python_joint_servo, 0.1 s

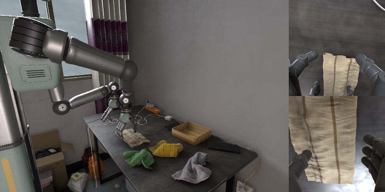R joints 71 -1 -110 71 -66 -12 -27, 468 46 773, 0 0 -100, -99 -16 0, 94, tips 0 -57 145, 23 55 147, 0 55 147, -23 55 146. L joints 0 -9 9 109 -27 -110 -155, 443 216 830, -1 0 -100, 99 15 -1, 69, tips 0 44 145, 23 -102 129, 0 -43 147, -23 -103 129. Torso joints 812. Base. Camera 146 -873 1255, 43 87 -23, 89 -45 -4
right.servo_j([1.238, -0.015, -1.913, 1.231, -1.144, -0.209, -0.468])
right.gripper.move(0.094)
right.move_thumb(0.000, -0.057, 0.145)
right.move_index(0.023, 0.055, 0.147)
right.move_middle(0.000, 0.055, 0.147)
right.move_ring(-0.023, 0.055, 0.146)
left.servo_j([-0.005, -0.163, 0.158, 1.910, -0.480, -1.921, -2.701])
left.gripper.move(0.069)
left.move_thumb(0.000, 0.044, 0.145)
left.move_index(0.023, -0.102, 0.129)
left.move_middle(0.000, -0.043, 0.147)
left.move_ring(-0.023, -0.103, 0.129)
torso.move(0.812)
base.move(0.000, 0.000, 0.000)

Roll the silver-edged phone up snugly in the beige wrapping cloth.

right.servo_j([1.217, -0.026, -1.926, 1.196, -1.121, -0.212, -0.489])
right.gripper.move(0.097)
right.move_thumb(0.000, -0.058, 0.145)
right.move_index(0.023, 0.056, 0.146)
right.move_middle(0.000, 0.056, 0.146)
right.move_ring(-0.023, 0.056, 0.146)
left.move_thumb(0.000, 0.045, 0.145)
